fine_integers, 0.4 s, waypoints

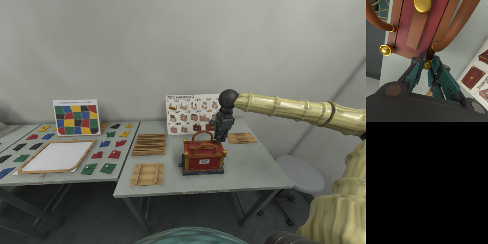R 554 -346 177, -1 0 -100, 99 -12 -1, 17. Base. Camera 135 -24 647, 78 -21 -60, -26 -97 0
55395,-34650,17714,-23497,-20835,137,1675,0,0,0

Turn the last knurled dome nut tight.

55394,-34609,17771,-29969,-9431,26,0,5,1,4
